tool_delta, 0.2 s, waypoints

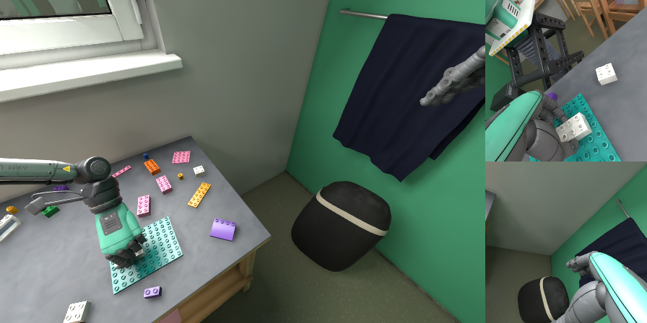R 317 137 233, 0 100 0, -7 0 100, 96, tips 15 -12 123, 21 106 124, 4 106 125, -13 107 122, -28 104 102. L -273 489 168, 0 100 0, -53 1 85, 15, tips 15 -26 124, 15 -68 125, 6 -45 63, -10 -43 56, -22 -42 51. Base. Head -4 32. Camera 514, 1 70 71, 100 -2 0

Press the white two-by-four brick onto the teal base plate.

R500500501500500500500 L501501501500500500510t501508500i501493500m500501504r500500502l500501502 B500500500 E502501
